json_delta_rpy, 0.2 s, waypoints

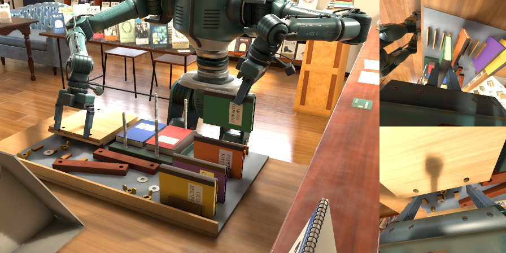R 568 -199 68, 35 2 -94, -6 100 0, 110. L 408 303 225, 2 -34 -94, 100 6 0, 18. Base. Camera 1364 686 603, -79 -45 -42, -50 87 2

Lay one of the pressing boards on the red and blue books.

{"right": {"position": {"x": -32.5, "y": -1.4, "z": -2.0}, "rotation": {"roll": 0.0, "pitch": 0.4, "yaw": 0.2}}, "left": {"position": {"x": -0.3, "y": -0.1, "z": 0.4}, "rotation": {"roll": -0.1, "pitch": -0.1, "yaw": 0.0}, "grip": 0.00}, "base": {"forward": -0.1, "left": 0.0, "turn_left": 0.0}}
